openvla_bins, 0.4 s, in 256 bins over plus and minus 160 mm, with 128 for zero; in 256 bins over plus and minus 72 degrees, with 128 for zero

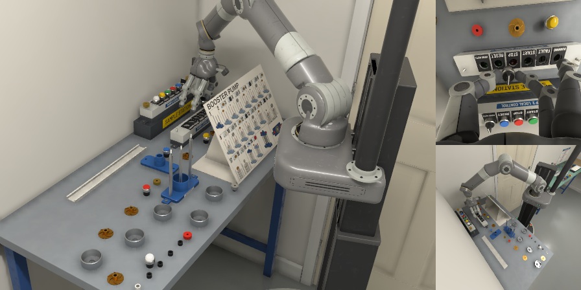R -57 -185 2047, -8 86 50, -61 35 -71, 24, tips 0 -25 176, 30 99 175, 0 22 178, -30 95 176. Base. Camera 1903, 6 -85 -53

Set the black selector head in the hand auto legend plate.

151 121 161 129 118 122 15 128 128 128 128 128 128 128 128 128 128 128 128 128 128 128
